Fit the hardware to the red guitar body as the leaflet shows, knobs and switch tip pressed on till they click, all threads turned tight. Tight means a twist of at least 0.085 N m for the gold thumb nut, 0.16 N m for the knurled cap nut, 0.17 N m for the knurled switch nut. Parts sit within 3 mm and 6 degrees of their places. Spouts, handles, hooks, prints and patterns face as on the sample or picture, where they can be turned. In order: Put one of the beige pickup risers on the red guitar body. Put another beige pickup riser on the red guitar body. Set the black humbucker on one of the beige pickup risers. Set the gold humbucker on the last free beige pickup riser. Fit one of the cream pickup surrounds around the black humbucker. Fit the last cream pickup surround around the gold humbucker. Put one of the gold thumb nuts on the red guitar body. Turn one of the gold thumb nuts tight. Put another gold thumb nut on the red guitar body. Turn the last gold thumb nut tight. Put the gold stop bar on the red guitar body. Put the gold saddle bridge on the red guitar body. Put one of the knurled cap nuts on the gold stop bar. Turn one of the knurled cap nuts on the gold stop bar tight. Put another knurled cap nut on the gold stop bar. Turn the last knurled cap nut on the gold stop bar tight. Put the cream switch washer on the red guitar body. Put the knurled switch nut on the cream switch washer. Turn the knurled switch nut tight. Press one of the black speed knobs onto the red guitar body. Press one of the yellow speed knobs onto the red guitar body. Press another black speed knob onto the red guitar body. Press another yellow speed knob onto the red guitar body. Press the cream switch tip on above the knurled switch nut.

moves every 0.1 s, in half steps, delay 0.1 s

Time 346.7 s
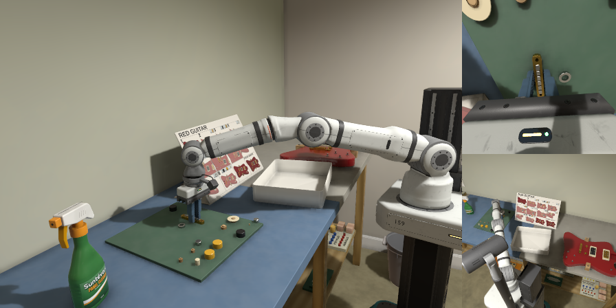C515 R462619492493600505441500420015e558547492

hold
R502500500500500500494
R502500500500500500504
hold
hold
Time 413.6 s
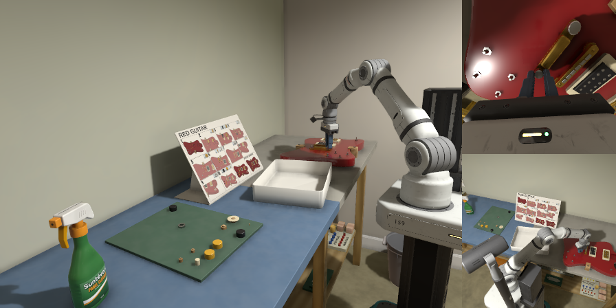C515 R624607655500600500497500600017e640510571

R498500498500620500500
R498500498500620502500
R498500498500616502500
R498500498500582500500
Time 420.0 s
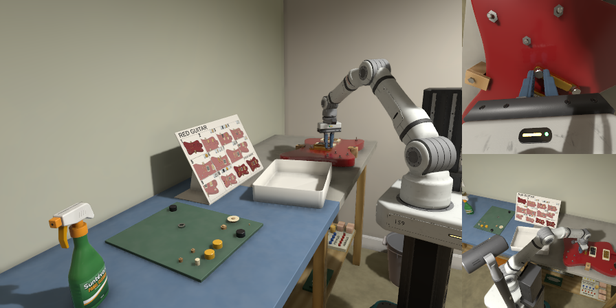C515 R624607655500600501400500507016e640509571

R498500496500620500500
R498500496500618500500
R498500496500618500500
R498500496500620502500
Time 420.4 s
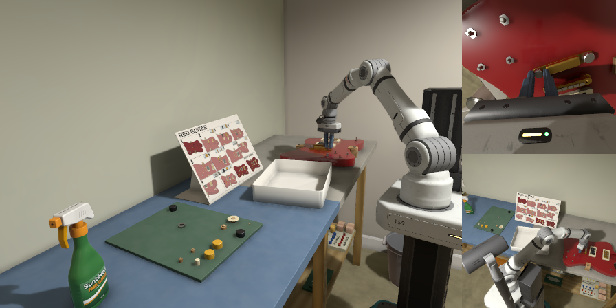C515 R624607655501600501439500579016e639510571

R498500496500620502500
R498500496500620502500
R498500498500620500500
R498500498500620500500
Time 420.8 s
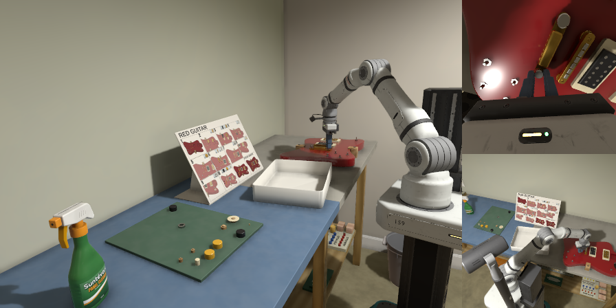C515 R624607655500600500518500598016e640510571

R498500498500618500500
R498500498500616502500
R498500498500582502500
R498500498500538500500
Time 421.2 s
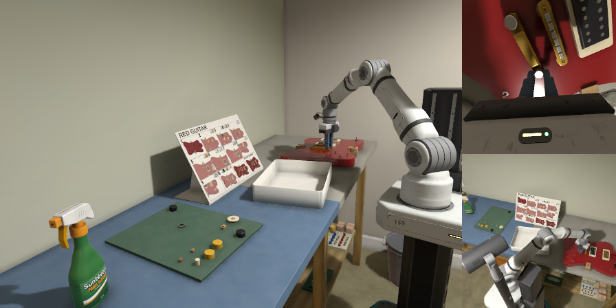C515 R624607655500600500585500553016e640510571

hold
hold
R498500498500498500510
R498500498500498500505
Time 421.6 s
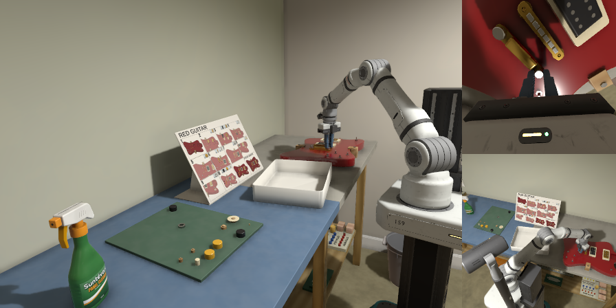C515 R624607655500600500593500538016e640510571

hold
hold
R500500500500496500500
R500500500500462500500
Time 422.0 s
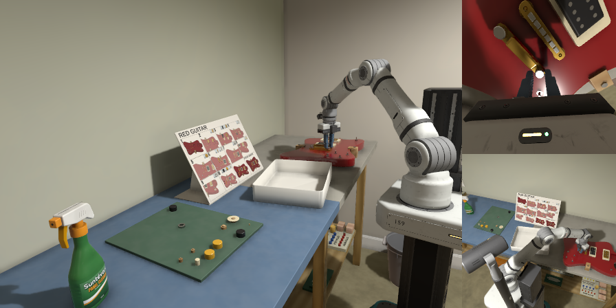C515 R623607655500600500592500539021e639510571

R500500500500416500500
R500500500500386500500
R500498500500380500500
R500498500500380500500
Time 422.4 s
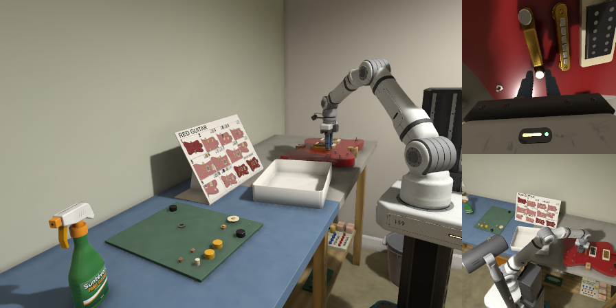C515 R623607655500600500555500583021e639510571

R500500500500378500500
R500500500500378500500
R500500500500378500500
R500500500500378500500
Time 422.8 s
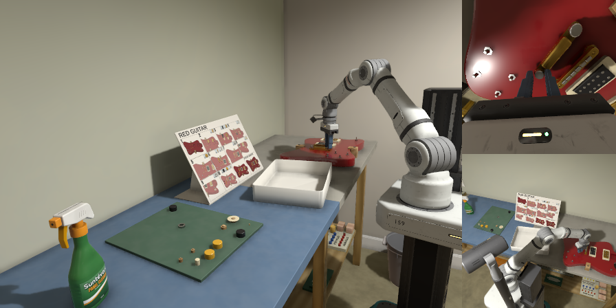C515 R624607655500600500474500596021e640509571

R500500500500378500500
R500500500500378498500
R500500500500380498500
R500500498500380500500
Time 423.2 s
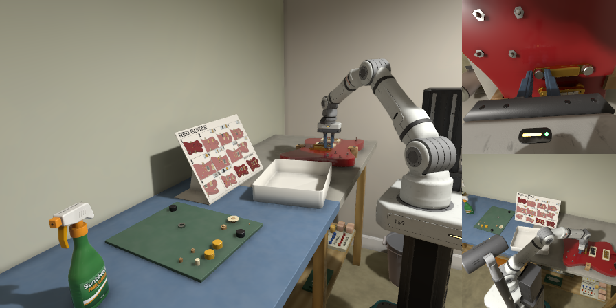C515 R624607655500600501410500543021e640509571

R500500500498378500500
R500500500500378500500
R500500500500378500500
R500500498500378500500
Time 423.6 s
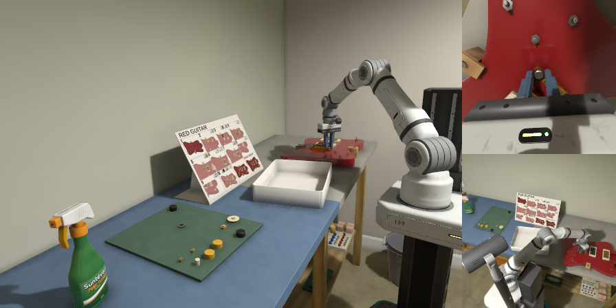C515 R623607655500600500408500461021e640510571

R500500500500378498500
R498498500500378500500
R500498500500378500500
R500498500500380500500
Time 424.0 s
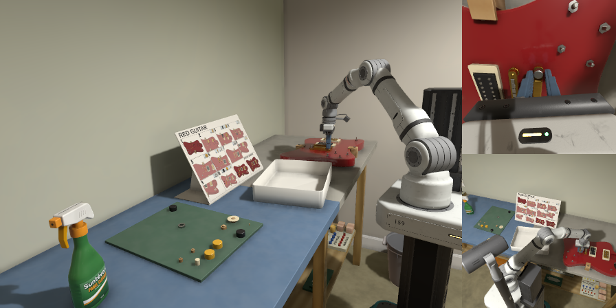C515 R623607655500600500470500405021e640510571

R500500500500382500500
R500500500500416500500
R500500500500462500491
hold
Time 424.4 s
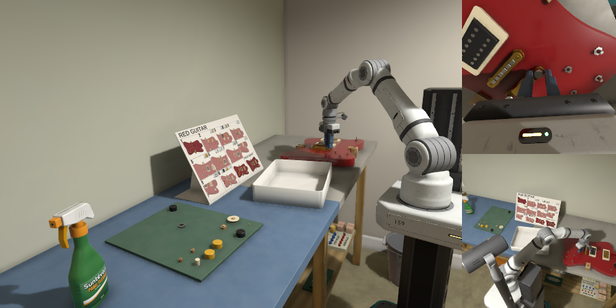C515 R624607655500600500537500407021e640510571

hold
R500500498
R500500498500504500500
R500500498500538500500
